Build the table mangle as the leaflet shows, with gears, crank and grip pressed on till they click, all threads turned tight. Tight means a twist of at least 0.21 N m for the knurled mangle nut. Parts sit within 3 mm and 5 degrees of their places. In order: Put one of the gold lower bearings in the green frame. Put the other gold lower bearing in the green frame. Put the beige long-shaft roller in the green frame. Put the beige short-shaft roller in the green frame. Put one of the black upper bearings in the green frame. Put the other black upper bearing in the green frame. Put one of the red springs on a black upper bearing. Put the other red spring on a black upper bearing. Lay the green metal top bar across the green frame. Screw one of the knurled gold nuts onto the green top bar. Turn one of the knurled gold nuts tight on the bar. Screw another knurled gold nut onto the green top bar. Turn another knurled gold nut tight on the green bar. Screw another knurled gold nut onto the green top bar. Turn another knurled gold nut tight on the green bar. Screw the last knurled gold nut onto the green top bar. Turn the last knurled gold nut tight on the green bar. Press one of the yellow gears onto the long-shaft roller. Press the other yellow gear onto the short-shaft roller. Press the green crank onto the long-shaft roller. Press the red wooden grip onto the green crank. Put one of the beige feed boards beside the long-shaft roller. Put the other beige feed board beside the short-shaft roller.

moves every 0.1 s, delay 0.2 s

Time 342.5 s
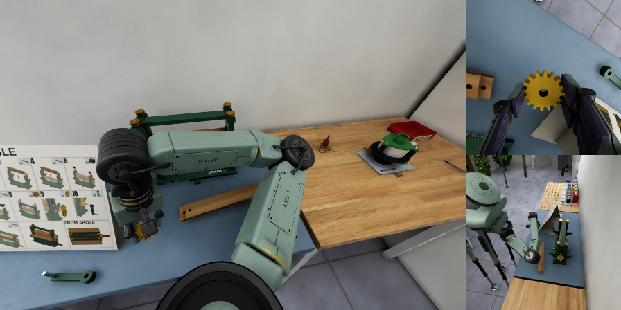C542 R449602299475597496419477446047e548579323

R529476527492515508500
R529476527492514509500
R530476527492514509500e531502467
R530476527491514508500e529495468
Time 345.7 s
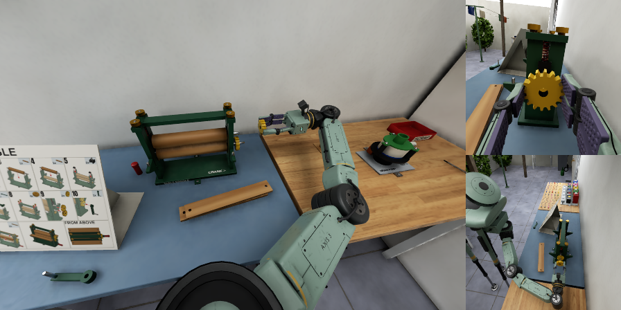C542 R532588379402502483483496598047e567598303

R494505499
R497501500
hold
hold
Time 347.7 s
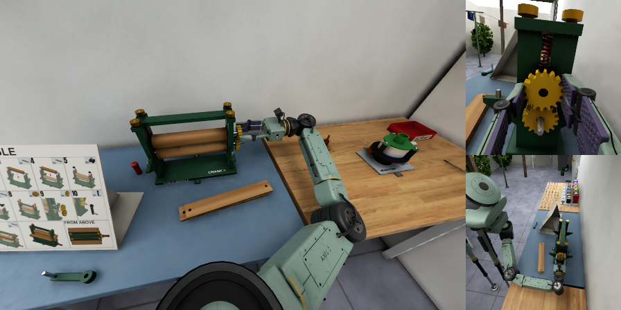C542 R511588375401501483483491598047e569605297

R495500499
R491500498
R490500498
R490500498
R490499498e501498499
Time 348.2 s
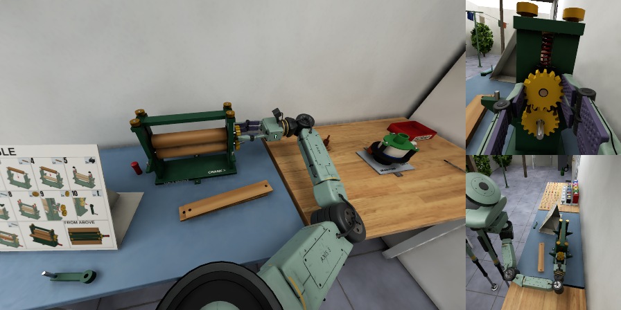C542 R508588375401501483483491598047e569606297

R488499498
hold
hold
R495500499
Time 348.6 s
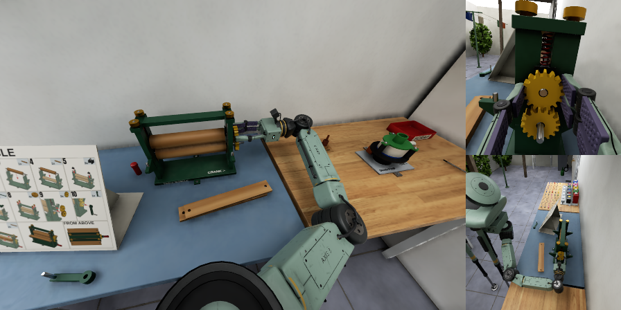C542 R507588375401501484484491598047e569606296

R501500500
R504500500
R506500501
hold
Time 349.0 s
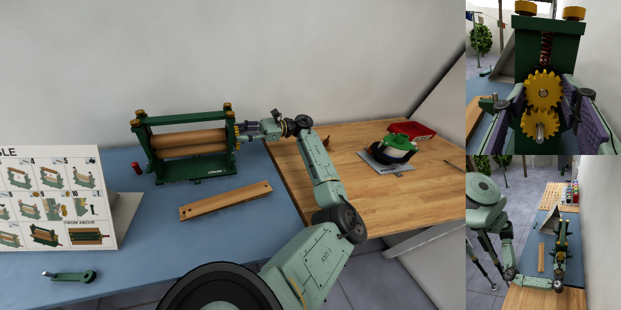C542 R508588375401500484484491598047e569606296

hold
hold
R501500500
R500500500500500500517
hold
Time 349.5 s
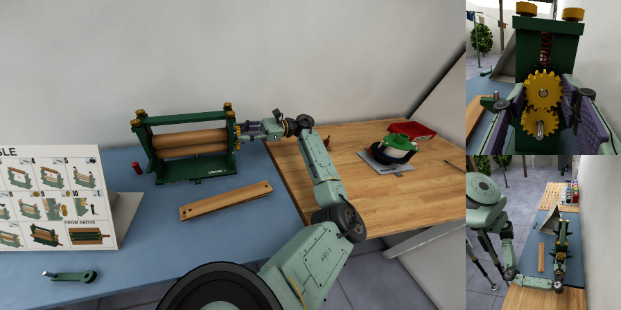C542 R509588375401500483483491598047e569605297

hold
hold
hold
hold
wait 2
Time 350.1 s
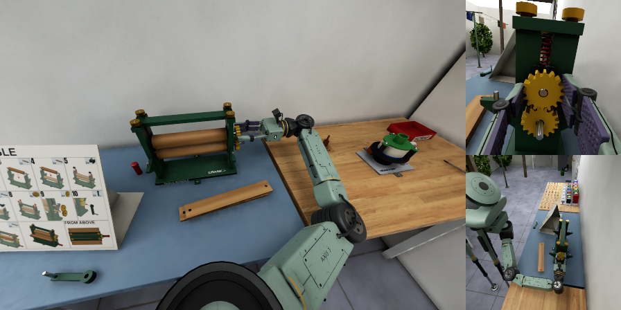C542 R509588375401500483483491598055e569605297

hold
hold
R502500500
R505500500
R510500501
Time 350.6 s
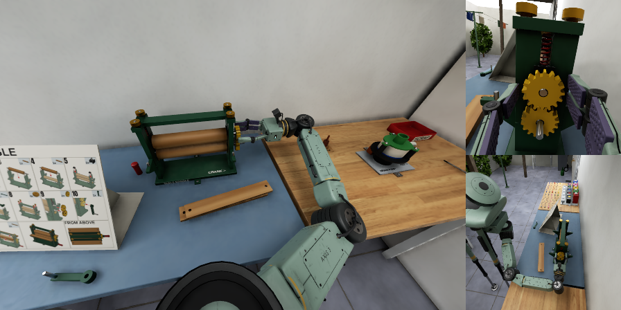C542 R509588375401500483483491598064e569605297

R513499503
R513495503503500499500
R511489501506499498482
R506479499510499497500
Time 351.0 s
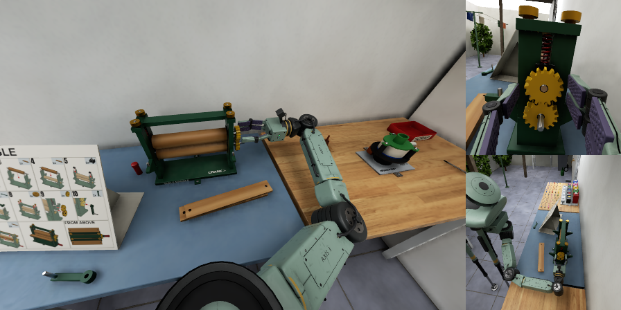C542 R514588376401501483483490598064e569603298

R502469498514499495500
R498463497516499494500
R497461497517498494500e503469504
R497461497518497494500
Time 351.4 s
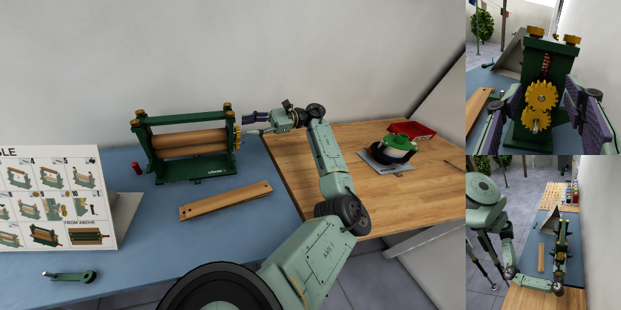C542 R516577375402510483481474595050e570595300

R497460497518497495500
R496461497517497495500
R495463495517496494500
R491470491518495494500
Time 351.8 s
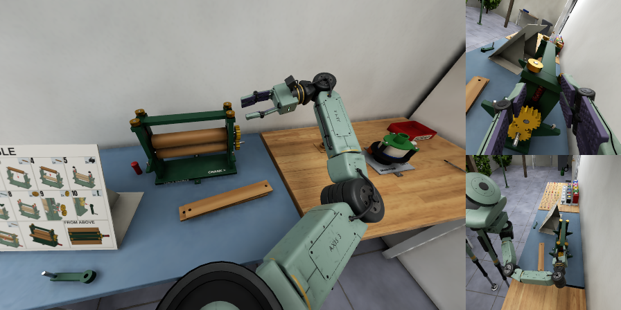C542 R515559374404523483474452584046e569581303

R486480486517495494500
R481493480516494494500e506495491
R476503475516493494500e509503487
R474507473516493494500e509505488
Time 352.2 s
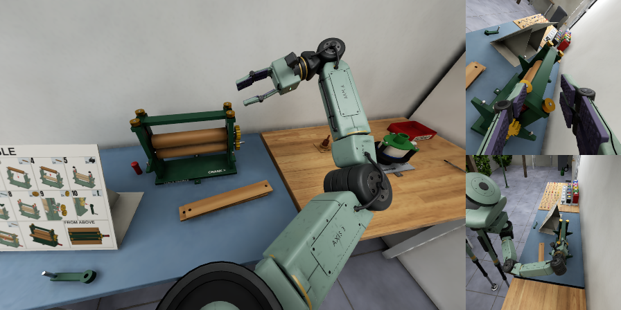C542 R510548369409537484462435566046e570573302

R473509471517492494500
R473509471516492494500
R473509472515491494500
R473508472515490494500
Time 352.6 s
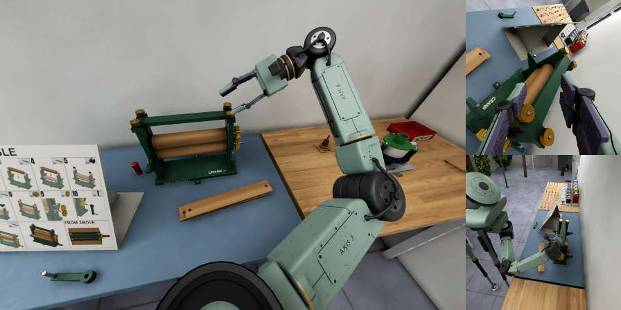C542 R498551357415550485449425543046e573576298

R472509471515490494500e502500497
R472511472515490494500
R472512474514489494500
R472513475513489493500
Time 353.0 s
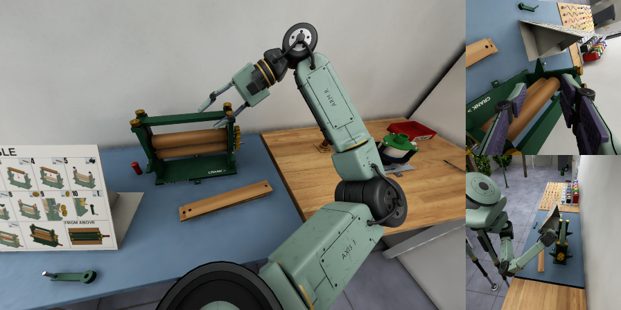C542 R485555344422561487437424517046e573576297

R472514476513489493500
R471515475513488493500e493493509
R471515475513487494500e492492510
R472514476512487494500
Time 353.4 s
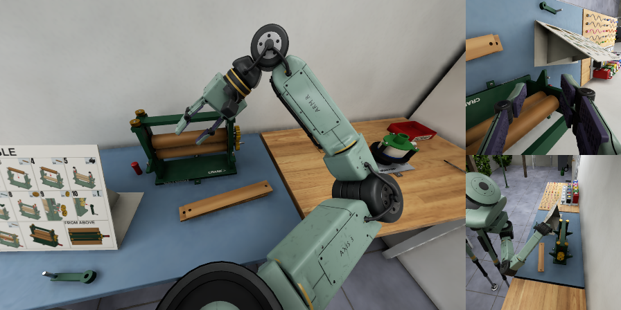C542 R473561333431572488429430490046e571574300

R473514476511487493500
R471515475511487493500
R471515476511487493500
R473515476510486493500
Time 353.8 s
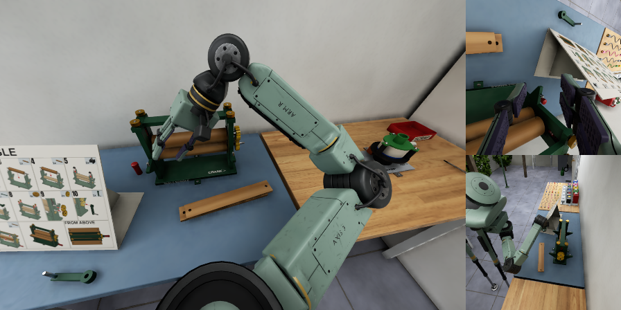C542 R460568323442581490427443464046e565570307

R474516476510485493500e478482517
R475518476510485493500
R476520476509486493500
R476521475508485492500
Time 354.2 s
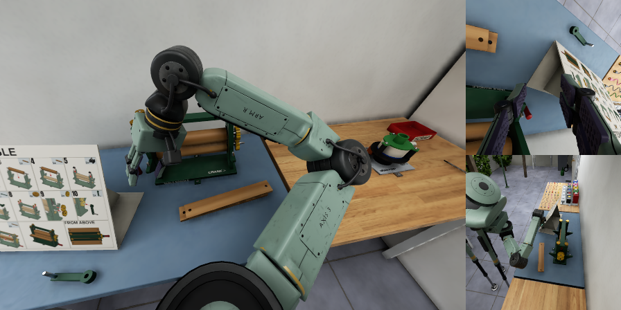C542 R448575312454588492431459440046e555561315

R477522475508484492500
R477522475507484493500
R477521475507484493500
R477521475506484492500
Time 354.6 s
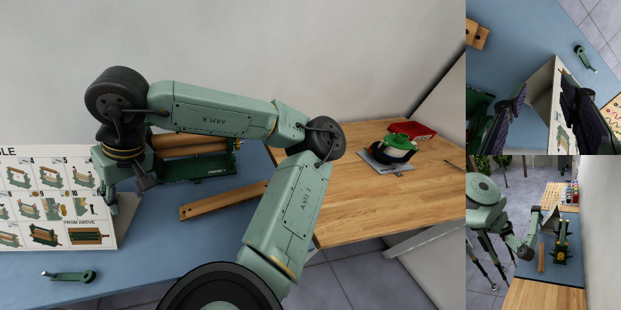C542 R437584301466594494444475421046e539554324

R477521476506484492500e453481511
R477521476505484493500
R477522475504484492500e443496511
R476522475504484492500e437507512
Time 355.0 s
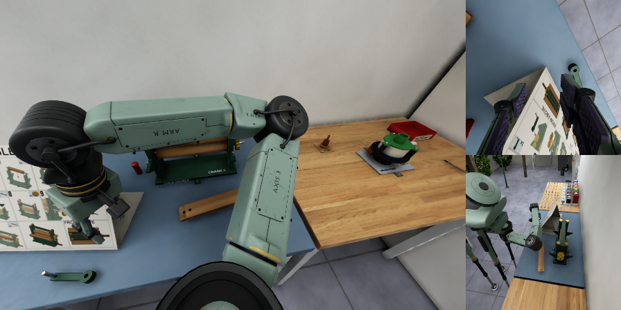C542 R427594290480598497463489408046e518546329

R477521476504484492500e439506506
R478520477503484492500e444501500
R481517479502486493500
R486513484501490495500
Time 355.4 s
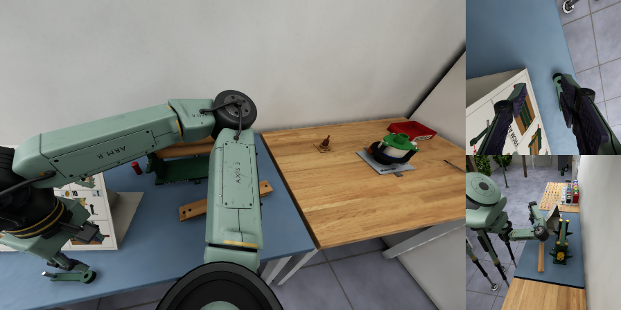C542 R416604279493600499487498401046e491548332

R491508491501494497500
R496504496500497499500
hold
hold
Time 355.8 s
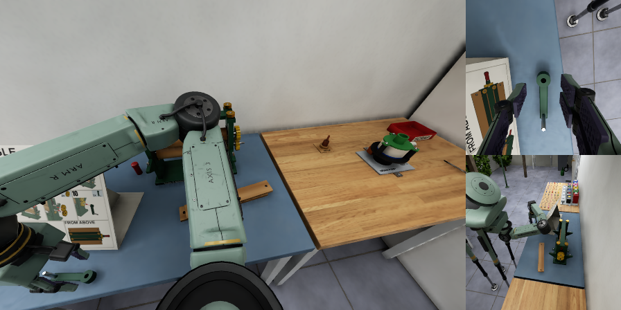C542 R411609274501600501500501400046e480548330

hold
R500507501500499500500
R499516501500498501500
R499526501
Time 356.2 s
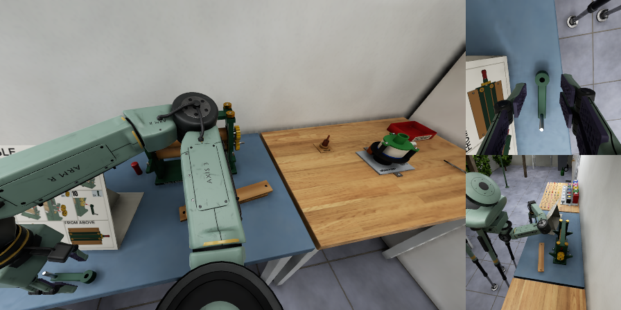C542 R411610274500600500500500400046e480549331

R499531501
R499525501
R499514501500500500460
R500506500500501500460
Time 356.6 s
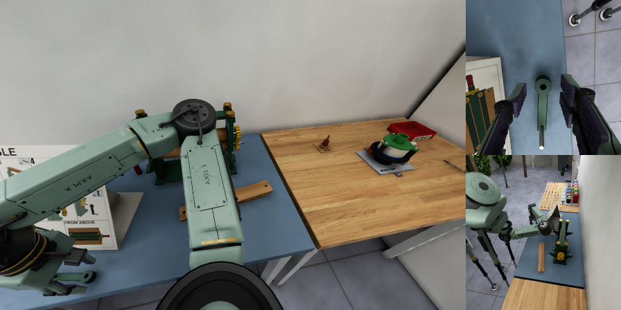C542 R410621274500600500502500400046e479555332

R500502500500502500460
R500500500500502500460
R500499500500501500465
hold
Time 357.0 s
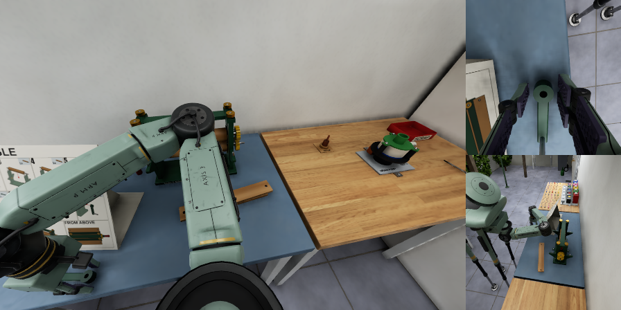C542 R410624274500600500500500400031e479555332

hold
hold
hold
R500498500
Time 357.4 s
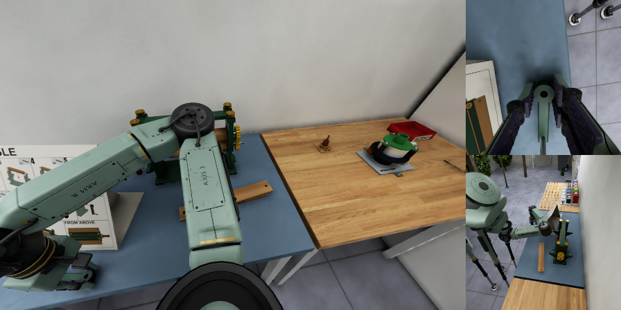C542 R410624274500600500500500400024e479555332

R500495500
R500489500
R500481501
R499470500500500501500
